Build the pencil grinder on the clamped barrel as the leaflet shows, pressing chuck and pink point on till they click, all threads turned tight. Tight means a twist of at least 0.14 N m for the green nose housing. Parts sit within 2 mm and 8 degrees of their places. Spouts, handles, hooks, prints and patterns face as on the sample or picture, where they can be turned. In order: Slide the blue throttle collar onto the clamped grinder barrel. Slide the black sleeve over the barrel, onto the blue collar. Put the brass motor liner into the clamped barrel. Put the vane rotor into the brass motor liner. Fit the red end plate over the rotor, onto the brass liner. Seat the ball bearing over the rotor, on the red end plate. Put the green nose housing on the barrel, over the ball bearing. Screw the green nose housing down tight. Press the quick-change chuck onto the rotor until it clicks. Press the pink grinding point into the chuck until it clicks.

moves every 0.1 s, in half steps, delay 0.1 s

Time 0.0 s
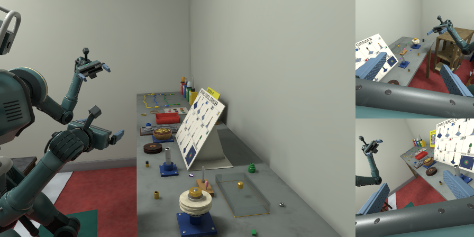C516 R440566458516510598594529481110e375610407 L406539576555518419418528451110e343595609

hold
R500496500 L500496500
R500482500e500482500 L500482500e500482500
R500466500e500464500 L500466500e500466500
R500454500e501456498 L500454500e501454503
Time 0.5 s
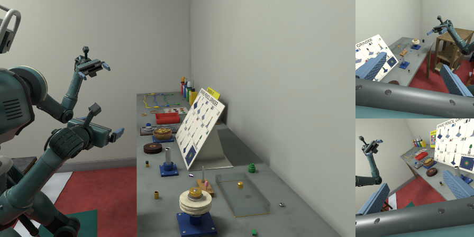C516 R440562458516510598594529481110e376606407 L406534576555518419418528451110e343591610

R500450500e505456498 L500450500e502452505
R500452500e504456499 L500452500e501454504
R500458500e500458500 L500458500e500458500
R500462500e497460501 L500462500e499462497
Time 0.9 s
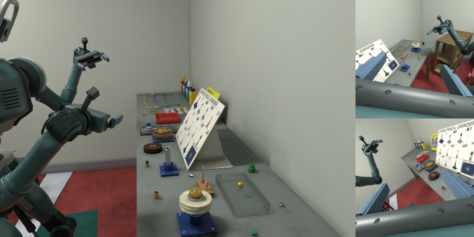C516 R440552458516510598594529481110e376597406 L406524576555518419418528451110e344581611

R500462500e497460501 L500462500e499462497
R500470500e495464502 L500468500e498468495
R500484500e493476502 L500482500e498480493
hold
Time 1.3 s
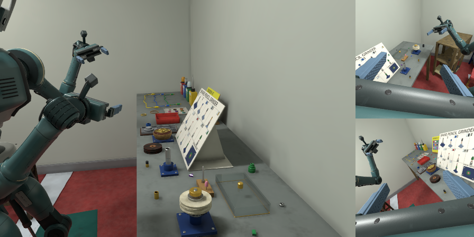C516 R440545458516510598594529481110e375589407 L405518576555518419418528451110e343574609

hold
hold
hold
hold
B504501500
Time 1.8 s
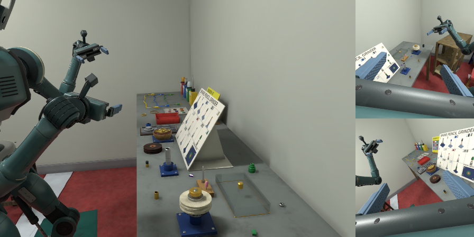C516 R440546458516510598594529481110e375589407 L405518576555518419418528451110e343574609

B513503500
B525505500
B537508500
B547510500
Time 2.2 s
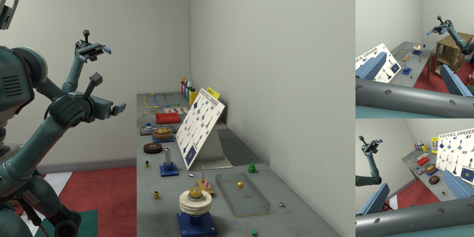C516 R447545460517510598594529481110e385589409 L412518578555518419418528451110e353574612

R502500501 B555512500
B559513500
B562513500
B563513500
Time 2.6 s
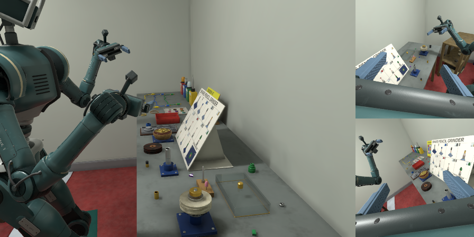C516 R471545466517510598594529481110e410589416 L437518585555518419418528451110e378574619

B561513500
B557513500
B550511500
B542509500
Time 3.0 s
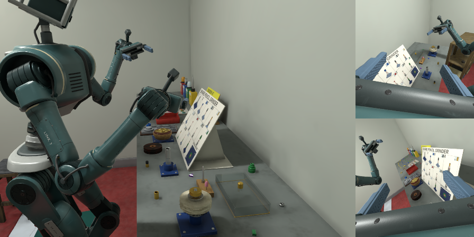C516 R497546474516511598594529481110e435589423 L463518592555518419418528451110e403574626

B532507500
B520504500
B509502500
hold
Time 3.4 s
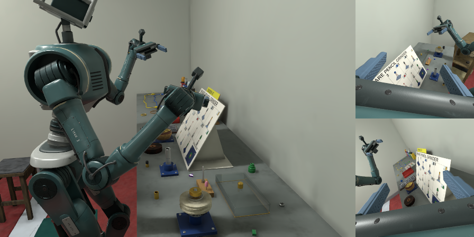C516 R510546477516511598594529481110e444589426 L475518595555518418418528451110e413574629

hold
hold
hold
hold
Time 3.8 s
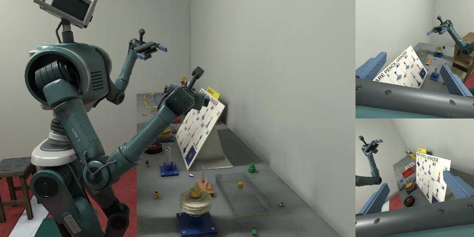C516 R509545477516510598594529481110e444589426 L474518595555518419418528451110e412574629

hold
L498510506499496502460
L495520513500492506460
L492532523500486511460
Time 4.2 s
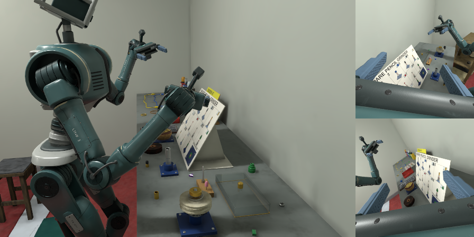C516 R509545477516510598594529481110e444589426 L474520597557519420419526448101e411576628

L489544530502480513460
L485556537501476515460
L482564545500474519468
L483566547501472522500
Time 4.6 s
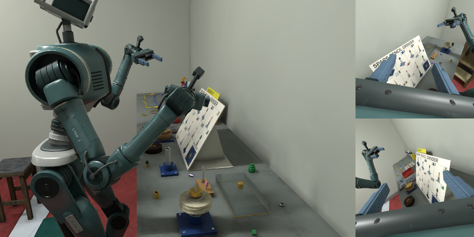C516 R509545477516510598594529481110e444589426 L471531605567527431426517435065e403582623

L483568547501470522500
L481570546501470520500e435514474
L481568546501472520500e428508476
L481568548501472522500
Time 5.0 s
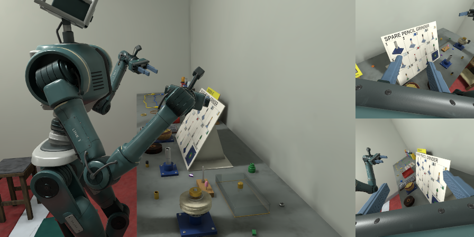C516 R509545477516510598594529481110e444589426 L467546615576538447441507420051e390586617

L481568548501470522500
L481570548501470522500
L479568546501472520500
L479568548501472520500
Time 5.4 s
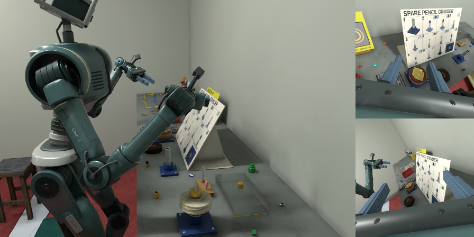C516 R509545477516510598594529481110e444589426 L462561625579551464459499409051e381588610

L478568549501470520500
L479568548501470522500
L477568547499470521500
L477566547500470519500
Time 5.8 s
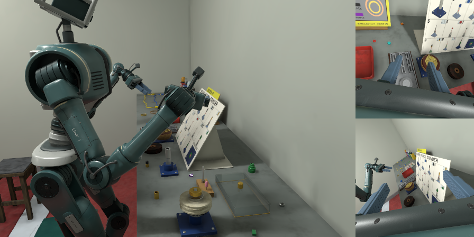C516 R509545477516510598594529481110e444589426 L457576636576563482481495402051e375589604

L477568547501470520500
L476568549501470522500
L475568546501472522500e490504486
L475568546501472522500
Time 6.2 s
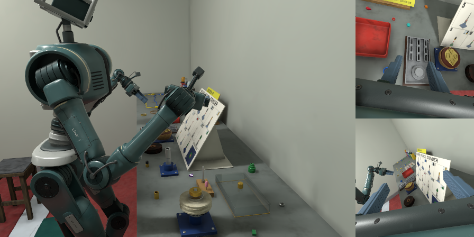C516 R509545477516510598594529481110e444589426 L451592646567574498504494400051e371589600

L477566545501470520500
L480568544501470520500
L483568541501472520500
L492562535500472519500
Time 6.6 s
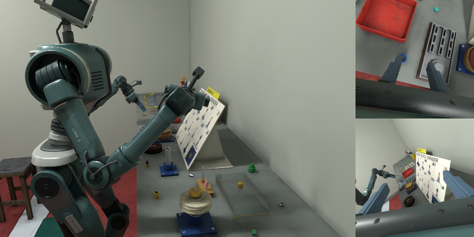C516 R509545477516510598594529481110e444589426 L447606656554583512526497403051e370590598

L499554527500476517500e519508500
L502538518502484511500
L506524508502490507500
hold
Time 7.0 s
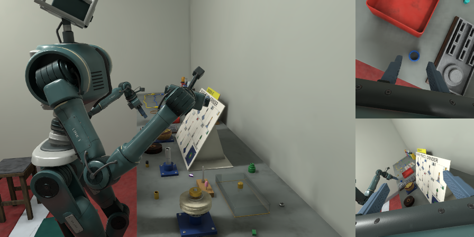C516 R509545477516510598594529481110e444589426 L447615660544588519539500408051e373591598

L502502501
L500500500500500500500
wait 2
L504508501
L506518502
